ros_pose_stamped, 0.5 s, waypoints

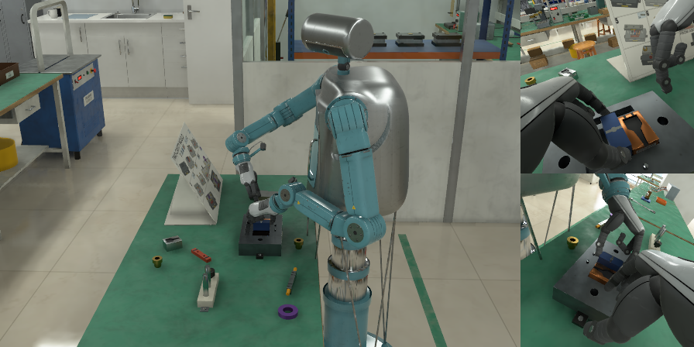R 323 -121 101, -34 -1 -94, 1 100 -1, 34, tips 15 13 124, 15 80 126, 6 43 74. L 305 12 74, 1 -52 -85, -100 0 -1, 33, tips 16 -13 124, 15 -79 125, 6 -45 62. Base. Camera 197 1816 983, 6 -93 -38, -100 -6 -1
right_pose: {position: {x: 0.3233, y: -0.1207, z: 0.1012}, orientation: {x: -0.004, y: -0.985, z: 0.005, w: 0.174}}
right_gripper: {position: 0.0343}
right_thumb: {thumb_x: 0.0151, thumb_y: 0.0127, thumb_z: 0.1241}
right_index: {index_x: 0.0153, index_y: 0.0805, index_z: 0.1255}
right_middle: {middle_x: 0.0062, middle_y: 0.0434, middle_z: 0.0739}
left_pose: {position: {x: 0.3047, y: 0.0124, z: 0.0741}, orientation: {x: 0.681, y: -0.679, z: 0.195, w: 0.190}}
left_gripper: {position: 0.0334}
left_thumb: {thumb_x: 0.0156, thumb_y: -0.0134, thumb_z: 0.1243}
left_index: {index_x: 0.0154, index_y: -0.0787, index_z: 0.1255}
left_middle: {middle_x: 0.0064, middle_y: -0.0449, middle_z: 0.0623}
base: {forward: 0.0000, left: 0.0000, turn_left: 0.000}

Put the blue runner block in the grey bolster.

right_pose: {position: {x: 0.3234, y: -0.1208, z: 0.1013}, orientation: {x: -0.004, y: -0.985, z: 0.005, w: 0.174}}
right_gripper: {position: 0.0346}
right_thumb: {thumb_x: 0.0151, thumb_y: 0.0128, thumb_z: 0.1241}
right_index: {index_x: 0.0153, index_y: 0.0812, index_z: 0.1255}
right_middle: {middle_x: 0.0062, middle_y: 0.0436, middle_z: 0.0738}
left_pose: {position: {x: 0.3047, y: 0.0086, z: 0.0626}, orientation: {x: 0.681, y: -0.679, z: 0.196, w: 0.190}}
left_gripper: {position: 0.0180}
left_thumb: {thumb_x: 0.0174, thumb_y: -0.0305, thumb_z: 0.1216}
left_index: {index_x: 0.0173, index_y: -0.0625, index_z: 0.1234}
left_middle: {middle_x: 0.0064, middle_y: -0.0449, middle_z: 0.0622}
